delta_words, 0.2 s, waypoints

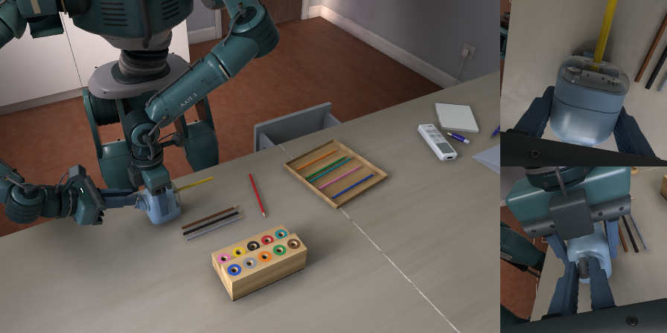R -269 672 680, 75 42 50, 55 2 -84, 14. L -216 713 708, 1 100 0, 55 -1 -84, 61. Base. Camera 762, 0 65 76, 100 0 0

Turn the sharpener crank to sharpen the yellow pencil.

R right 15 down 16 near 23 tipaway 0 close 2 L right 1 down 4 tipaway 0 close 17 B500500500
